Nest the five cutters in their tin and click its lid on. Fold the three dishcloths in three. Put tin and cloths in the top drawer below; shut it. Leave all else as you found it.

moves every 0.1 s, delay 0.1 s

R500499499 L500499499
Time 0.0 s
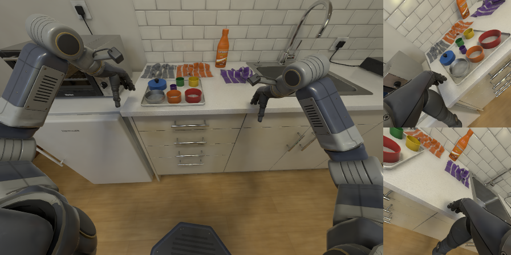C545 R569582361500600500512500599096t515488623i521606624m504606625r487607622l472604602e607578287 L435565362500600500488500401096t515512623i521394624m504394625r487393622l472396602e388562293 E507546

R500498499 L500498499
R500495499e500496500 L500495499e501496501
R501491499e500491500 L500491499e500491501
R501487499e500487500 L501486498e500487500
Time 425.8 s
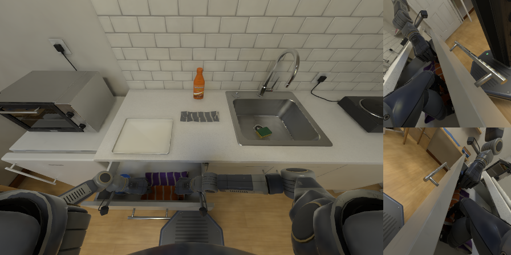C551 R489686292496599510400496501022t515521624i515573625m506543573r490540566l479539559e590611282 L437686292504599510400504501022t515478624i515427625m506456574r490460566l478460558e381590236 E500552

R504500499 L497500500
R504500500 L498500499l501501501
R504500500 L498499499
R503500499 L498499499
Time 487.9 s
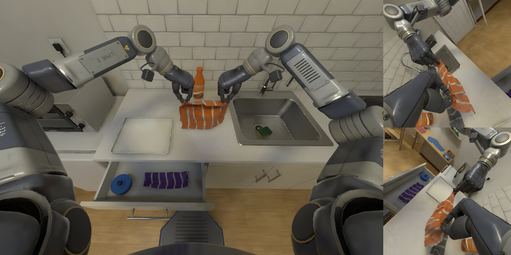C551 R533583356500600508400500501000t515538625i516552626m506545563r490543556l478542551e604560299 L492583356500600508400500500000t515461624i516446625m507455563r490457556l478458551e407538306 E500552

hold
hold
hold
hold
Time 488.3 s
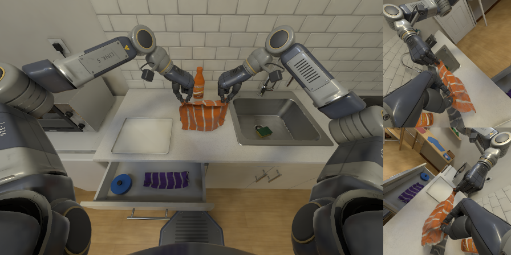C551 R533583356500600508400500501000t515538625i516552626m506545563r490543556l478542551e604560299 L492583356500600508400500500000t515461624i516446625m507455563r490457556l478458551e407538306 E500552

hold
hold
hold
hold
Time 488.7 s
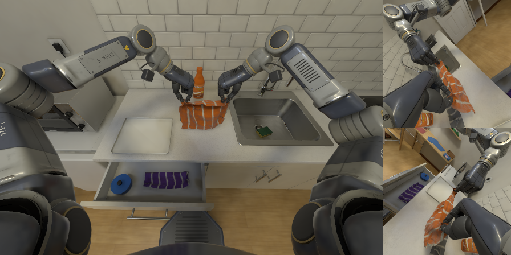C551 R533583356500600508400500501000t515538625i516552626m506545563r490543556l478542551e604560299 L492583356500600508400500500000t515461624i516446625m507455563r490457556l478458551e407538306 E500552

hold
hold
hold
hold
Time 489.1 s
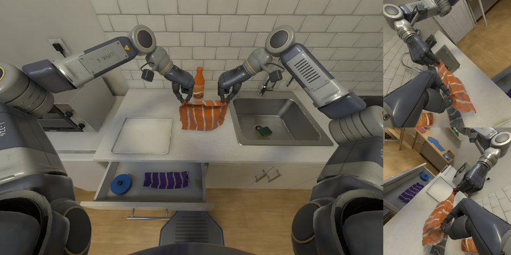C551 R533583356500600508400500501000t515538625i516552626m506545563r490543556l478542551e604560299 L492583356500600508400500500000t515461624i516446625m507455563r490457556l478458551e407538306 E500552

hold
hold
hold
hold
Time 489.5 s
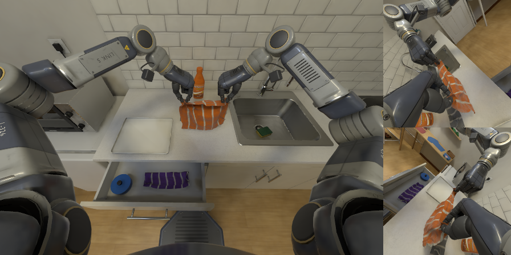C551 R533583356500600508400500501000t515538625i516552626m506545563r490543556l478542551e604560299 L492583356500600508400500500000t515461624i516446625m507455563r490457556l478458551e407538306 E500552

hold
hold
hold
hold
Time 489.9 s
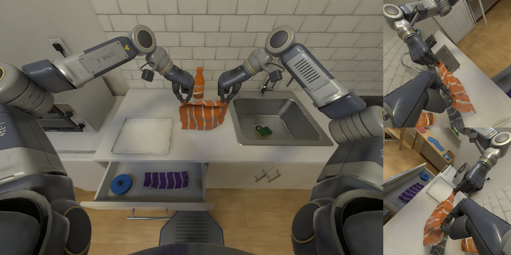C551 R533583356500600508400500501000t515538625i516552626m506545563r490543556l478542551e604560299 L492583356500600508400500500000t515461624i516446625m507455563r490457556l478458551e407538306 E500552

hold
hold
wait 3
R500501503 L499501502
R500503507 L499504507
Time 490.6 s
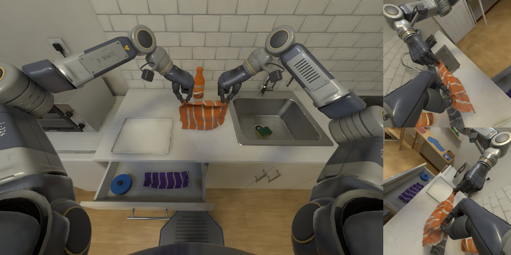C551 R533583356500600508400500501000t515538625i516552626m506545563r490543556l478542551e604560299 L492583356500600508400500500000t515461624i516446625m507455563r490457556l478458551e407538306 E500552

R500507513 L500508513
R499509518 L500510517
R499510520 L499511519
R500510519 L499511519
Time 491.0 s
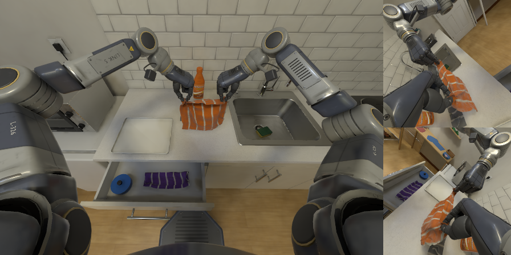C551 R533586362500600508400500501000t515538625i516552626m506545563r490543556l478542551e601561302 L492586362500600508400500500000t515461624i516446625m507455563r490457556l478458551e410541309 E500552

R500510516 L499510516
R500511512e491500507 L499511512
R500512505 L499513505
R500514497500500499500 L500515497
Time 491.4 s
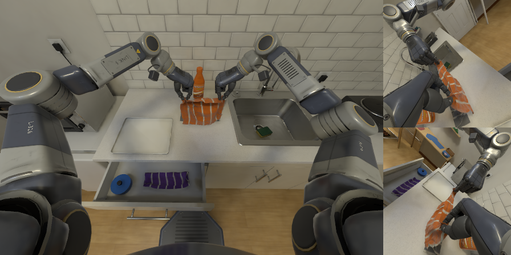C551 R533591370500600508400500501000t515538625i516552626m506545563r490543556l478542551e597562305 L492592370500600508400500500000t515461624i516446625m507455563r490457556l478458551e415545311 E500552

R499516489 L500516490
R499517485 L499517485
R500517483 L499517483500500499500
R500516483 L499516483
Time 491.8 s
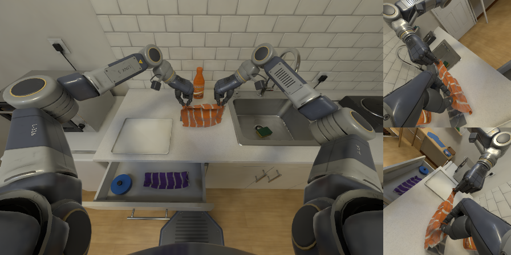C551 R533599367501600508400501500000t515538625i516552626m506545563r490543556l478542551e599567303 L492599367500600508400500501000t515461624i516446625m507455563r490457556l478458551e412548311 E500552

R500516483e509510490 L499516483
R500516483 L500516483
R500516482 L500516483
R499516482 L499517482
